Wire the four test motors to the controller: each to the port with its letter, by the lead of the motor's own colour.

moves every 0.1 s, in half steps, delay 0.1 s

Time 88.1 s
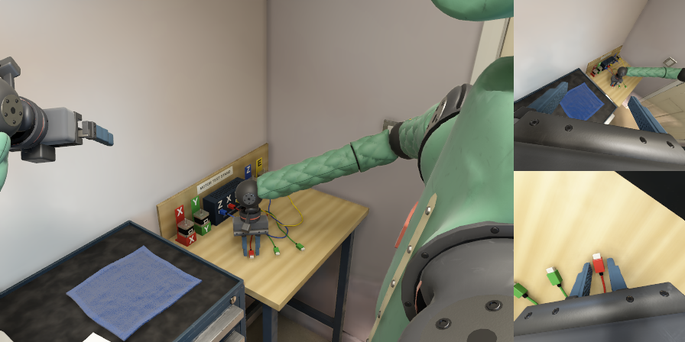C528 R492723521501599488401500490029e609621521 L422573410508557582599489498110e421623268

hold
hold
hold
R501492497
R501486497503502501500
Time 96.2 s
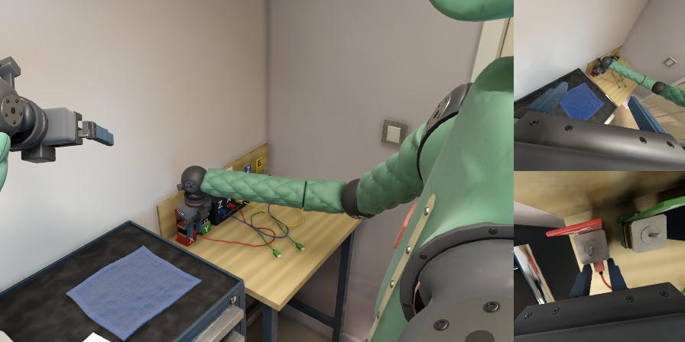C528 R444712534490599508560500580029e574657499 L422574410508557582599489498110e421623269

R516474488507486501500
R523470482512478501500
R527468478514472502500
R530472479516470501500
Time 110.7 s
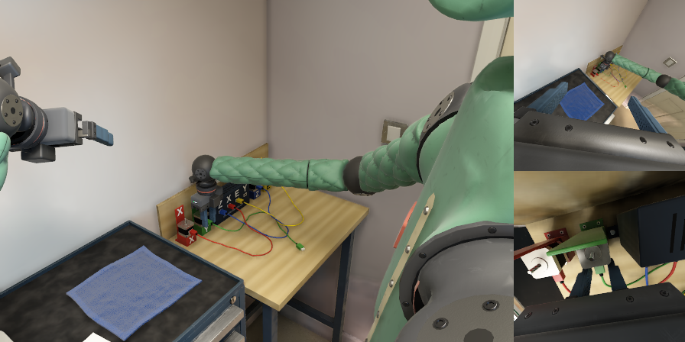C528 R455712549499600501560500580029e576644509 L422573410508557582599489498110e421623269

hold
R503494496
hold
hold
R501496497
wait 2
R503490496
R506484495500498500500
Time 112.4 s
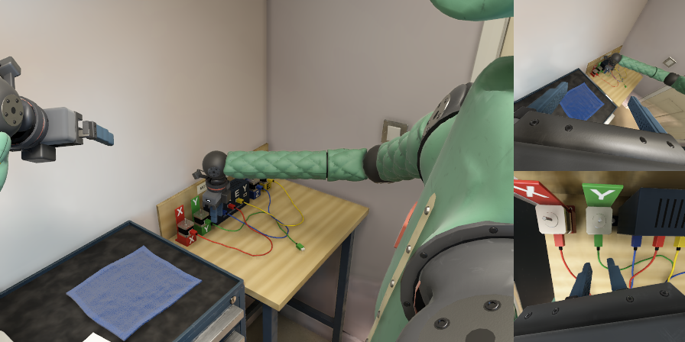C528 R464702543493599513535490593029e593636515 L423573410508556582599489498110e421623268

R533496490516466501500
R536498491517466498500
R536498491516466497500
R536498491516464497500
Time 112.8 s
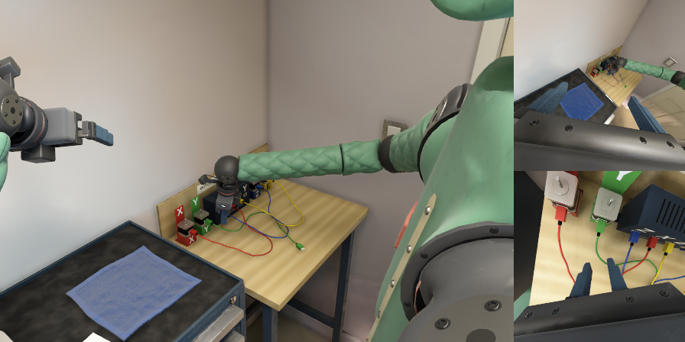C528 R471702541489597523511478597029e603629517 L422573410508557582599489498110e421623269

R534498492516464497500
R536498491517466494500
R536498491516466492500
R534498492514466491500
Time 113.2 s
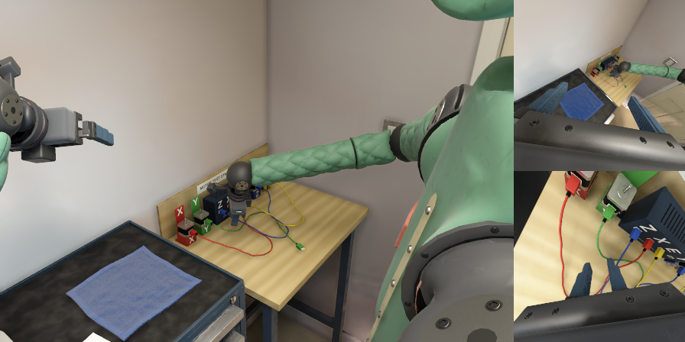C528 R479702539484593532481465592029e612619521 L422573410508557582599489498110e421623268

R533500490514466491500
R534498492513466489500
R536498491512464488500
R536500491510464488500
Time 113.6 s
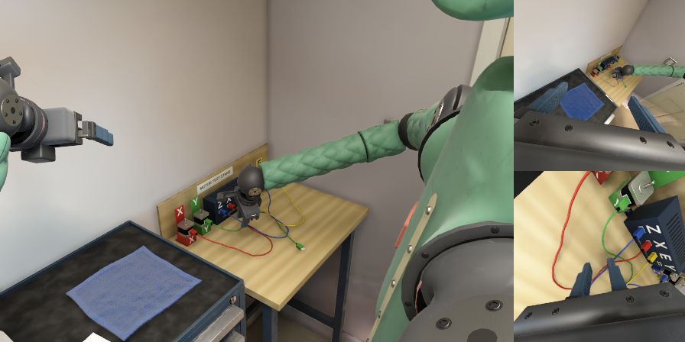C528 R486703538482591537459459582029e616613522 L422573410508557582599489498110e421623268

R536498491509466487500
R536498491508466485500
R533498490506464486500
R536500491506464486500
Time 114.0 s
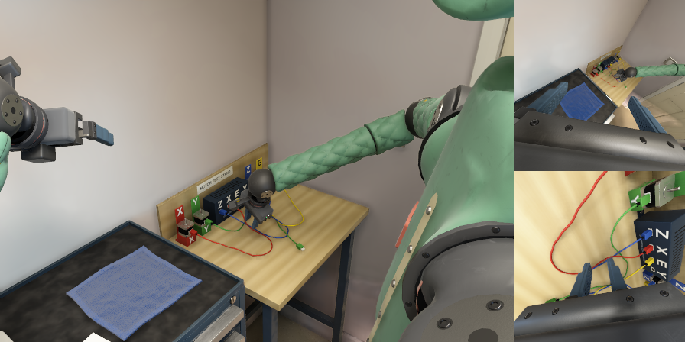C528 R493703537482591538436460565029e620605524 L422573410508557582599489498110e421623268

R536500491504466485500
R536498491503466483500
R534498492501466484500
R534498492500466482500
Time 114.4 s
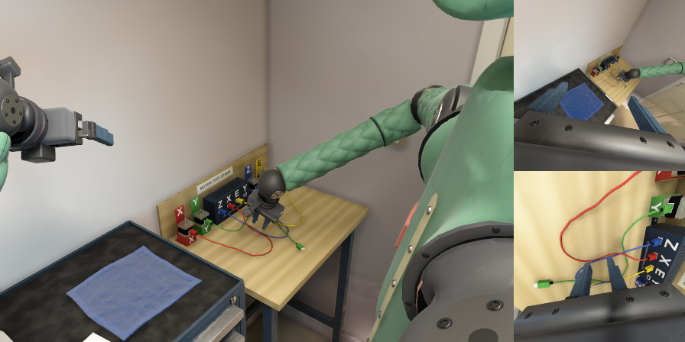C528 R500704535482591536417466544029e623597525 L422573410508557582599489498110e421623268

R538500491498464483500
R538498491497466484500
R538498491495466485500
R538500491495464485500
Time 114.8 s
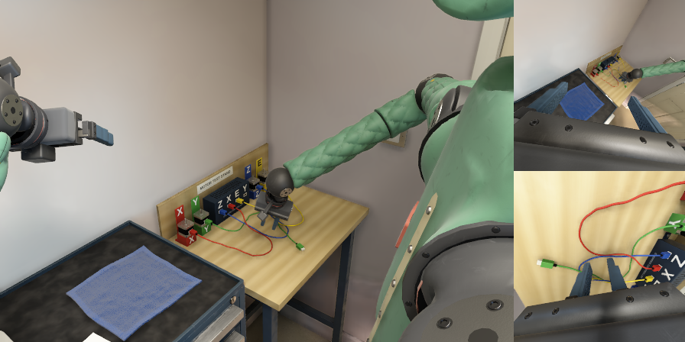C528 R508705534485594531405478521029e626589526 L422573410508557582599489498110e421623268

R539500490493464486500
R540498491492466484500
R540498491490466485500
R540500491490464485500
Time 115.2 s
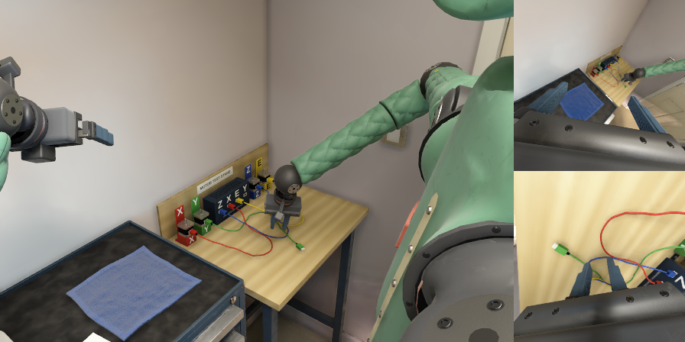C528 R517705532490597522401491492029e628580527 L422573410508557582599489498110e421623268

R538498491489466487500
R539498490488466488500
R540498491488466488500
R538500491486466489500
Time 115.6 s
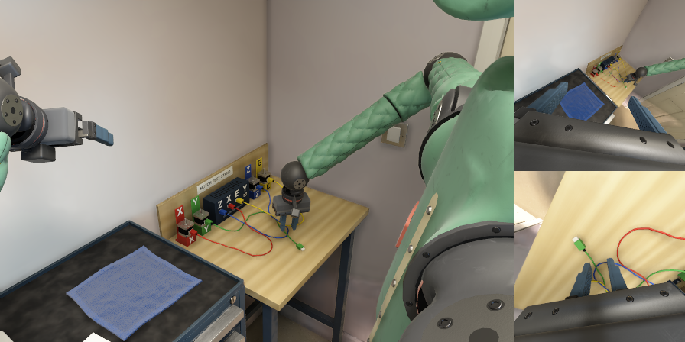C528 R525706531495599511405498468029e630574527 L422573410508557582599489498110e421623268

R536500491487468491500
R530500492490472494500
R522498494491482495500
R513496496495490498500
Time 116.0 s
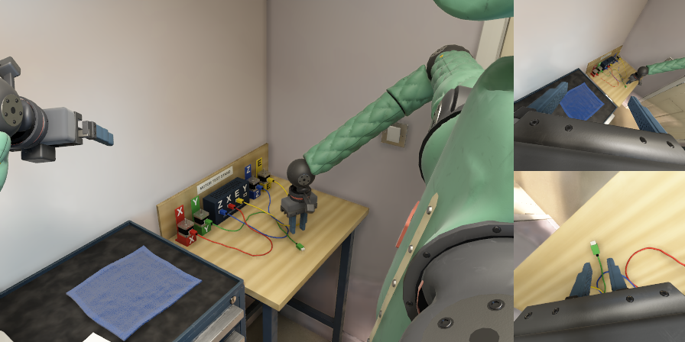C528 R531706530499600503414500449029e630571527 L422573410508557582599489498110e421623268

R507496496497494499500
hold
hold
R501504497
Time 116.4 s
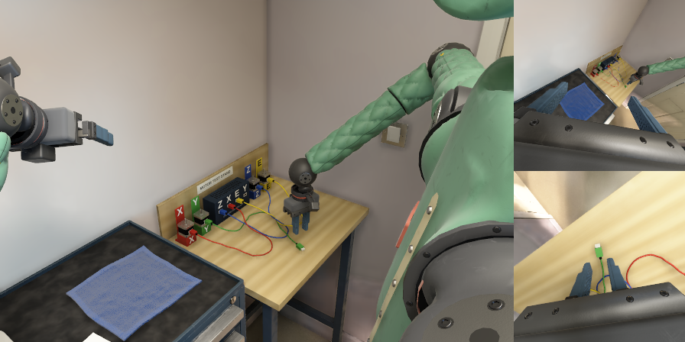C528 R533707529500600499417500444029e630570527 L422573410508557582599489498110e421624268

R501516497
R501534497502502499500
R501548497
R501550497
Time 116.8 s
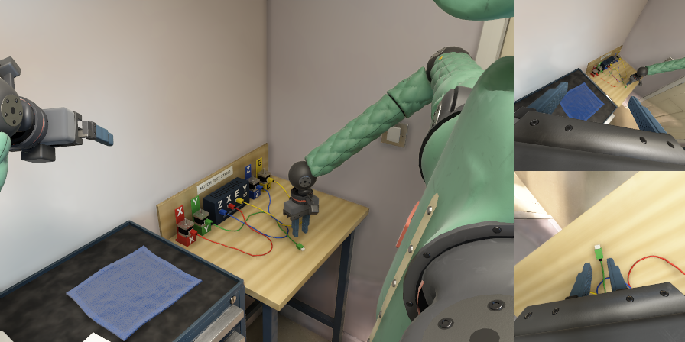C528 R533712529500600500416500445029e630576527 L422573410508557582599489498110e421624268

R502546499
R503534496
R503524496
R501512497
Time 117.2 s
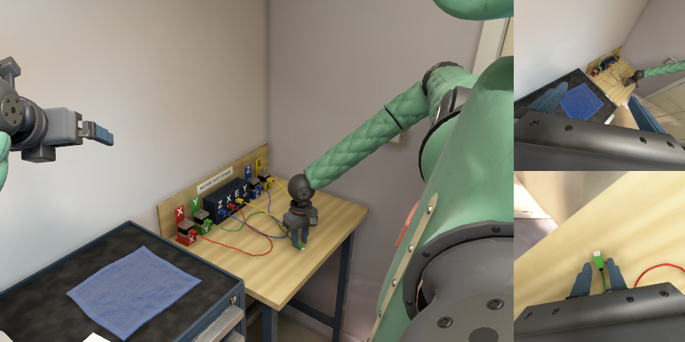C528 R533722529500600500416500445029e629584526 L422574410508557582599489498110e421623268

R501506497
hold
hold
R502496499500502500471
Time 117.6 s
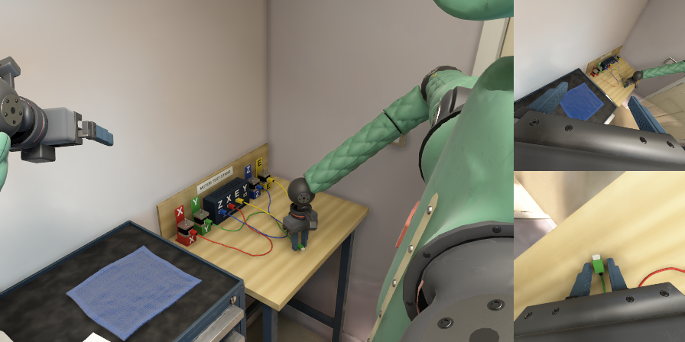C528 R533723529500600500416500445029e628585526 L422573410508557582599489498110e421623268

hold
hold
hold
hold
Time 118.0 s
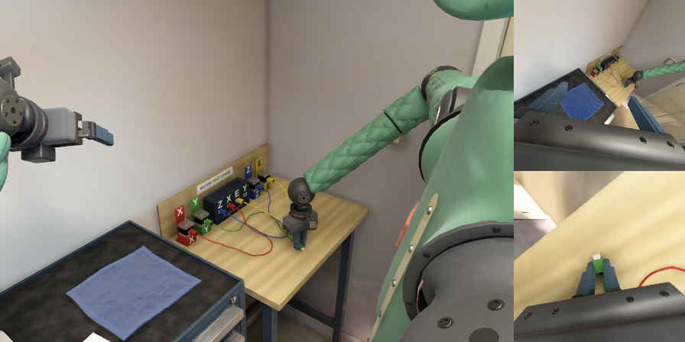C528 R533723529500600500416500446015e628585526 L422573410508557582599489498110e421623268

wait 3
R501492497
R501486497501502502500
R500478500504506503500
R499470503506512504500
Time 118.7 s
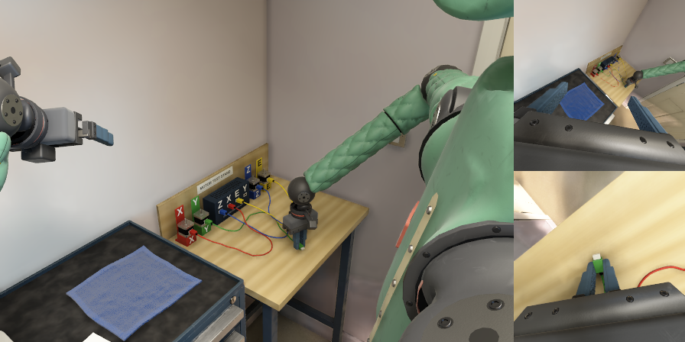C528 R533722529500600500415500447015e629583526 L422573410508557582599489498110e421623268

R496462506509520505500
R494460510510526506500
R493458512512530510500
R491458513514534511500
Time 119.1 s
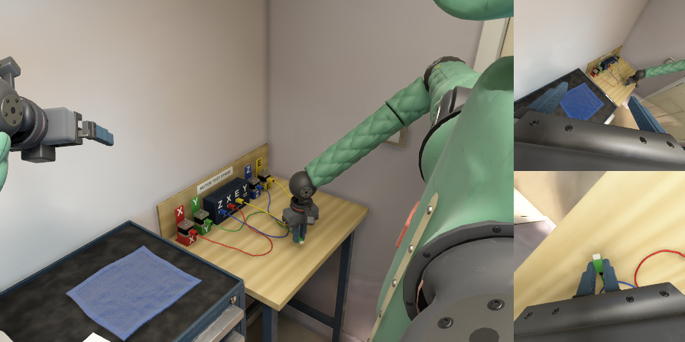C528 R532715532496600507408499461015e630576527 L422573410508557582599489498110e421624268

R490460516514536511500
R489464519512534512500
R488472521511534513500
R486478522511534513500
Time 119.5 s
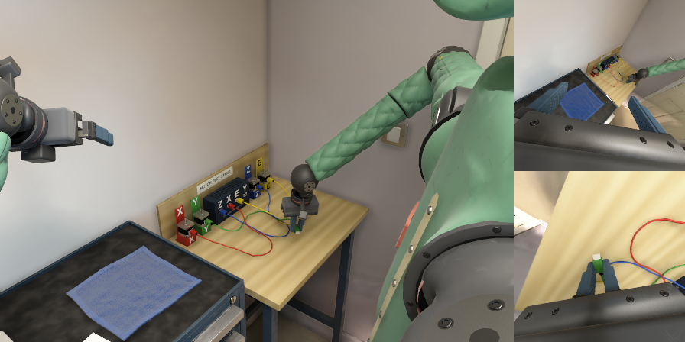C528 R530708535492598517402495482015e630571527 L422573410508557582599489498110e421623268

R485482525509534514500
R483484528508534516500
R483486528508534516500
R485486528507534514500
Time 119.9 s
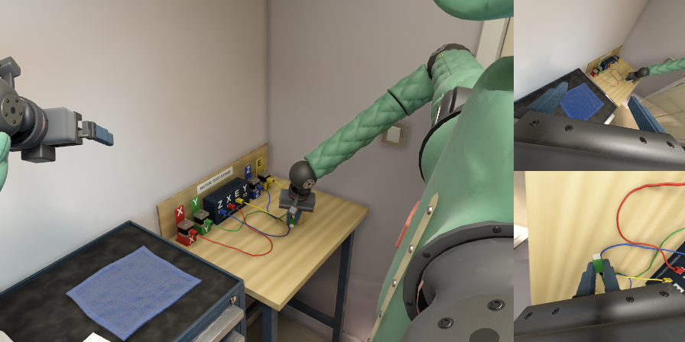C528 R525705542487595527402484510015e630571527 L422573410508557582599489498110e421623268

R483486528505536515500
R483486528503536516500
R485486528503534516500
R483486528502534517500
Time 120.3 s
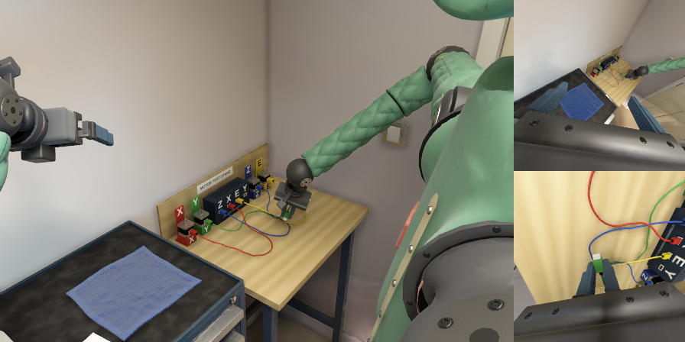C528 R522703547484593533409474531015e630572527 L422573410508557582599489498110e421623268

R483486528499534516500
R483486528499534516500
R484486530499534516500
R483486528496534515500
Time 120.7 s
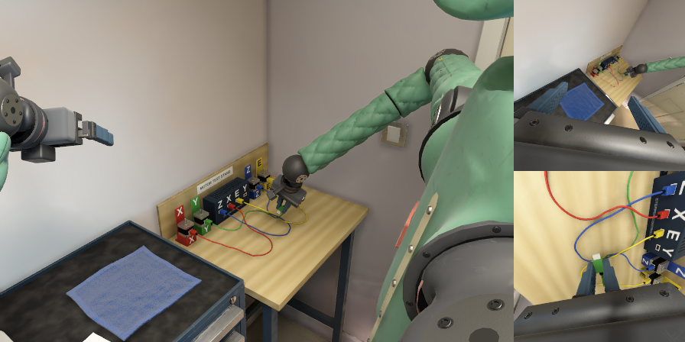C528 R518701554482591537423464553015e629574527 L422573410508557582599489498110e421623268

R483490528494534514500
R485494528492534515500
R485500528491534513500
R483502528490534512500
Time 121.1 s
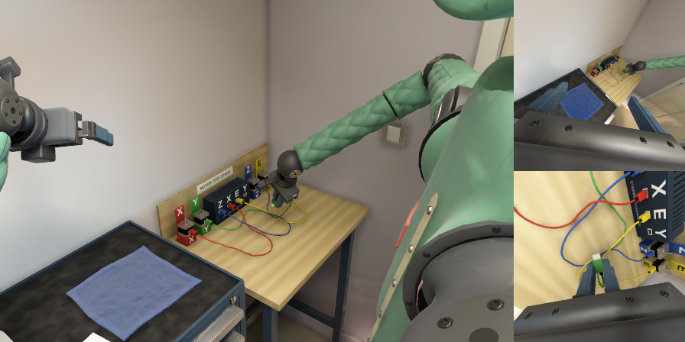C528 R514699562482591537447459574015e628579527 L422573410508557582599489498110e421623268

R483504528490534512500
R483506528487534511500
R485506528486534509500
R482506527486534509500
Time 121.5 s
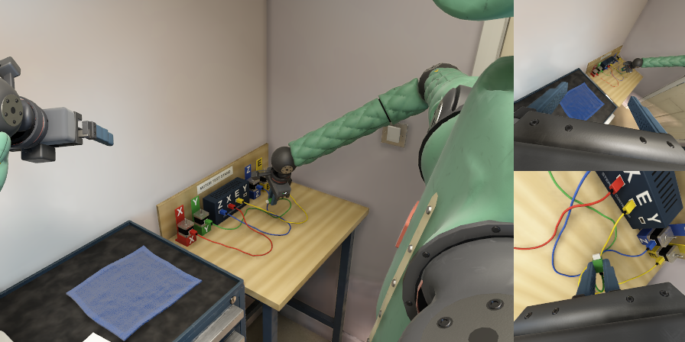C528 R510701569484593533471463588015e626586527 L422573410508557582599489498110e421623268

R483504528488536508500
R483506528486536507500e468556498
R484504530485534505500
R483504528486532503500
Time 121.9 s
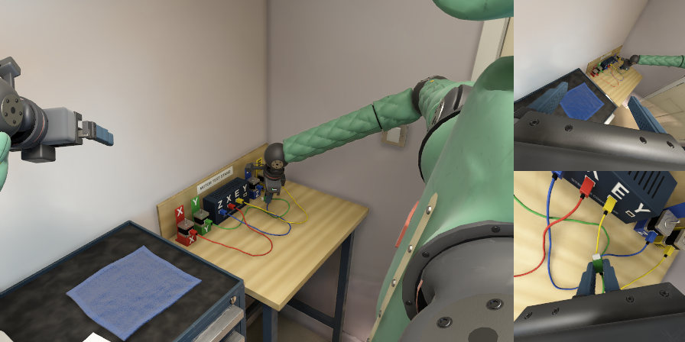C528 R506703574486595528494471596015e622593527 L422573410508557582599489498110e421624268

R485506528485534501500
R485506528483536502500
R482506527485534501500
R481508525485534501500
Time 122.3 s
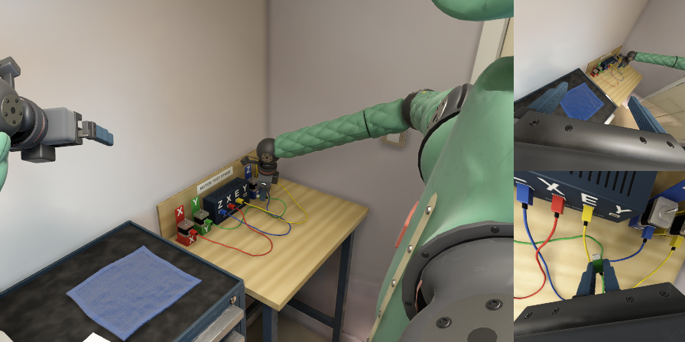C528 R502705581491598519519483597015e616602526 L422574410508557582599489498110e421624268

R479510521486534498500
R481512520485534496500
R479512517485532496500
R478512515487530495500
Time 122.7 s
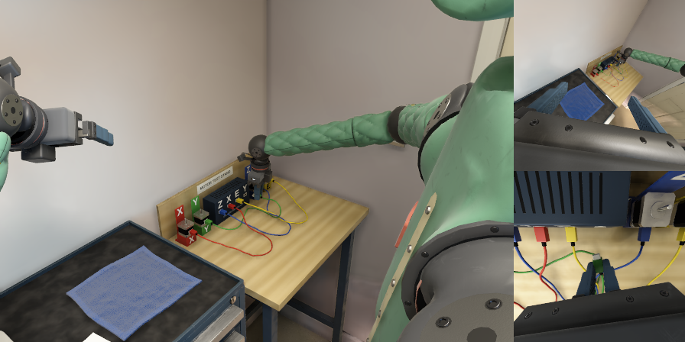C528 R498709586496600509542494590015e607612525 L422573410508557582599489498110e421623268

R481510511491524495500
R485506510494518496500
R490500507497510499500
R493498504
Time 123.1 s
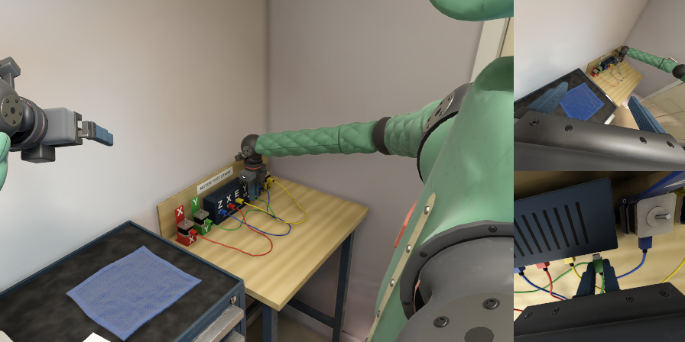C528 R493712590500600501558500581015e597619523 L422574410508557582599489498110e421623268

R499496503
R502496499500500500500
hold
R501496497
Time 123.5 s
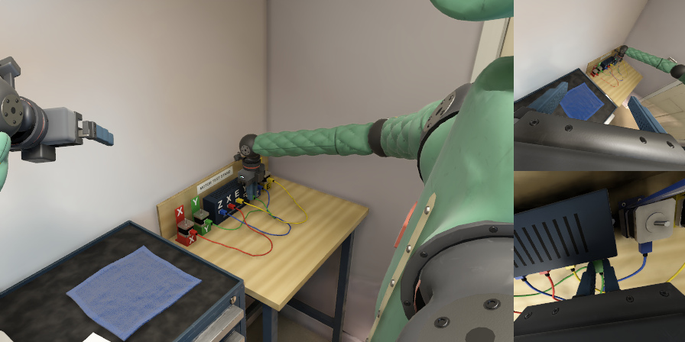C528 R492712591500600500560500580015e595620523 L422573410508557582599489498110e421623268

hold
hold
R500494500
R496494502
R493494504
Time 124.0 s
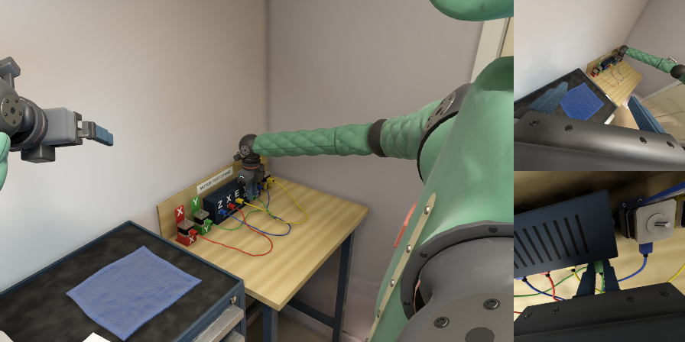C528 R492712591500600500560500580015e594620523 L422573410508557582599489498110e421623268

R491496504
R491496504503500501500
R492496506504500503500
R488494508
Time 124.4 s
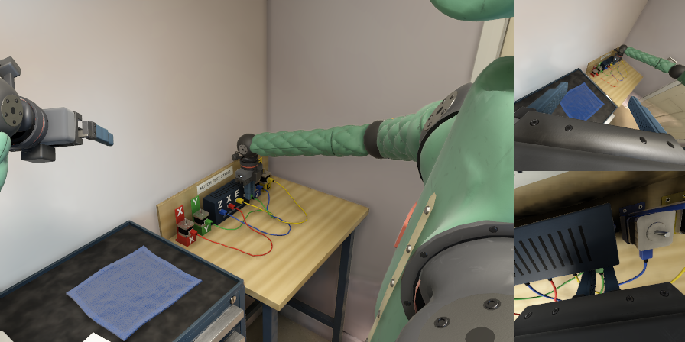C528 R490712592500600501560500580015e591621522 L422574410508557582599489498110e421623268

R485494510503500505500
R483494511
R485494510504500505500
hold
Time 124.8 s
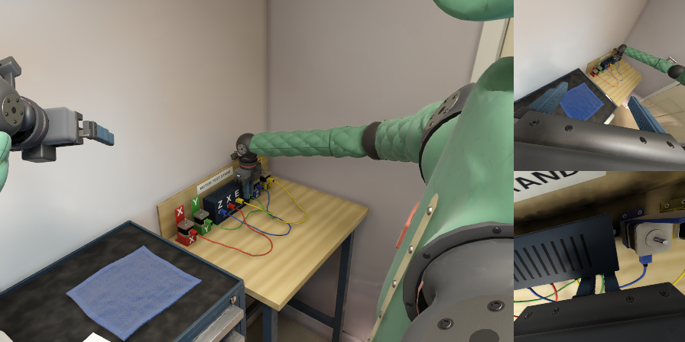C528 R489712593499600501560500580015e589622522 L423573410508556582599489498110e421623268

hold
hold
R492494506
R496494502502500504500
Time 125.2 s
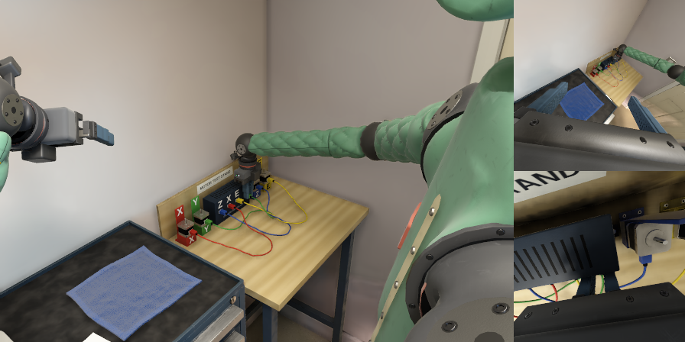C528 R489712593499600501560500580015e588623522 L423573410508557582599489498110e421624269

R500494500501500502500
R503494496
hold
hold
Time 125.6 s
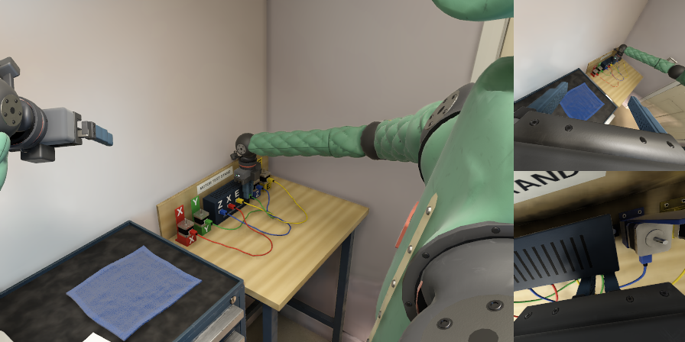C528 R489712593499600501560500580015e589622522 L422574410508557582599489498110e421624268

R501494497500500500514
hold
hold
hold
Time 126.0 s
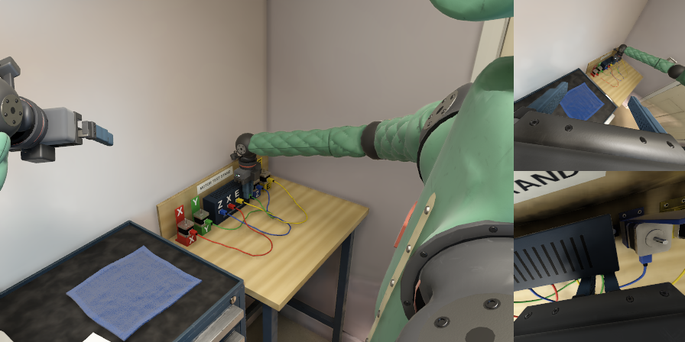C528 R489712593499600500560500580015e590622522 L422573410508557582599489498110e421623268

hold
hold
R505490496
R507484492
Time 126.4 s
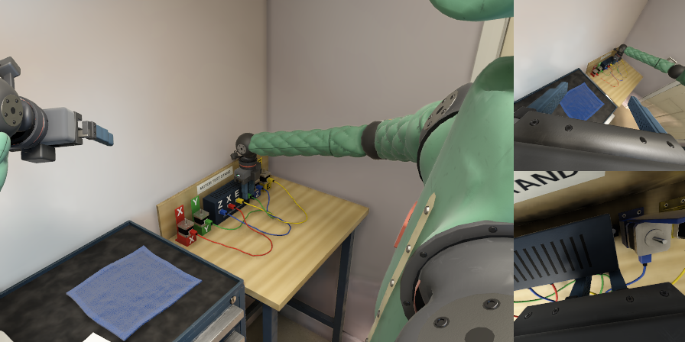C528 R489711593499600501560500580029e590622522 L422573410508557582599489498110e421623268

R516474488
R526466481
R534456470502500504500
R538452464505500506508e556460510
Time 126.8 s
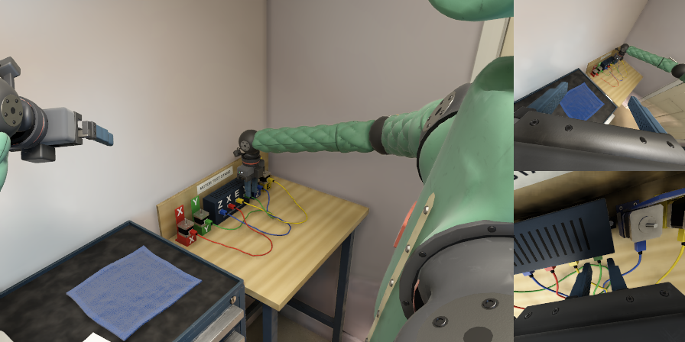C528 R493705590498600501560500580029e600616524 L422574410508557582599489498110e421623268

R537452457508500512500
R530454452513500518518
R523456447516500523500
R518456445519500526509
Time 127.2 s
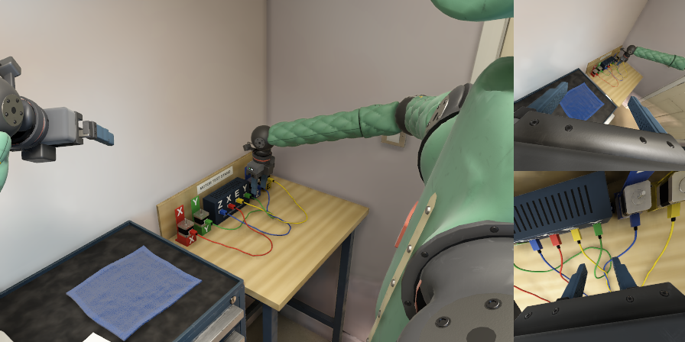C528 R499697581489599509560499580047e613605526 L423573410508556582599489498110e421624268

R514458446520500528500
R514458446521500530510
R516458446521500530500
R516458446521500530507
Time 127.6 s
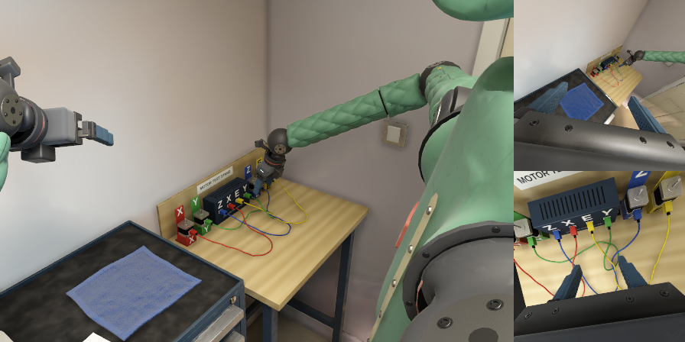C528 R502688569467591526560499580066e629575527 L422573410508556582599489498110e421624268

R513462449518498527500
R511468454515498522500
R507476470510500515500
R506484479505500511500
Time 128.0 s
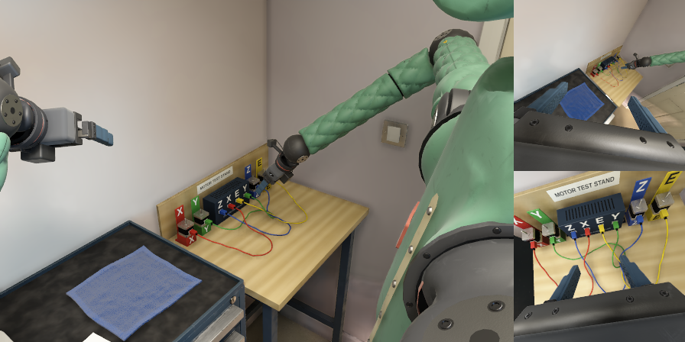C528 R504682560454581535560499580073e630561527 L422573410508556582599489498110e421624268

R504492489503500505500
R504494494501500502503
hold
hold
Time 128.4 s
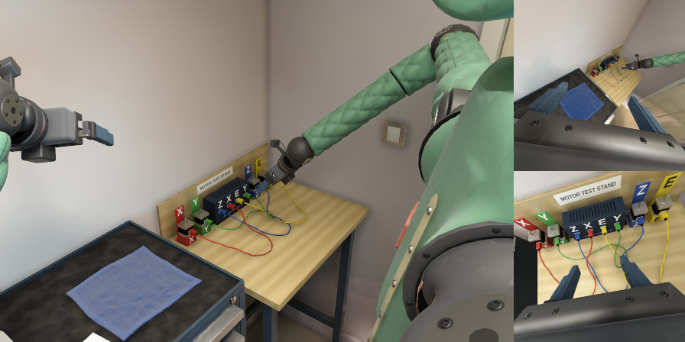C528 R505681559451579536560500580076e631558527 L422574410508557582599489498110e421624268

hold
hold
hold
hold
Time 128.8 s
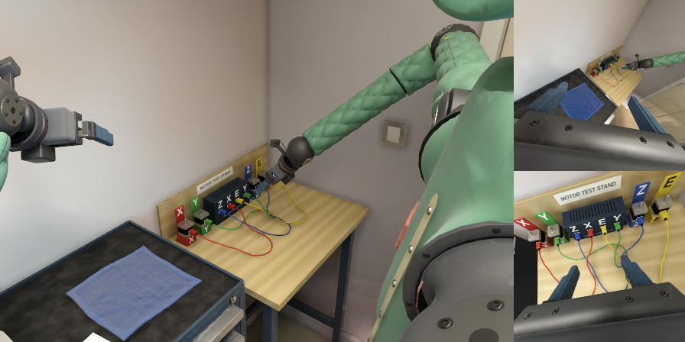C528 R505681559451579536560500580076e631558527 L422573410508557582599489498110e421624268

hold
hold
hold
hold
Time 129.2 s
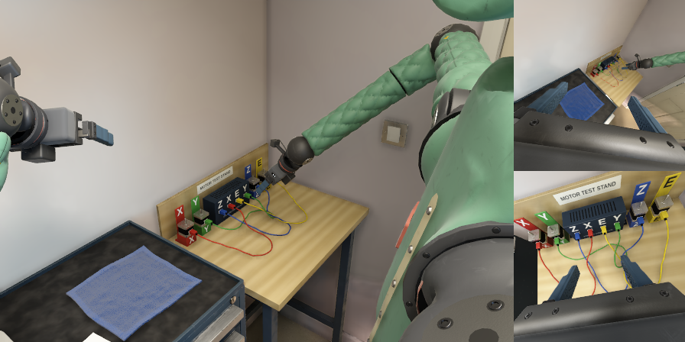C528 R505681559451579536560500580076e631558527 L422573410508557582599489498110e421624268

done
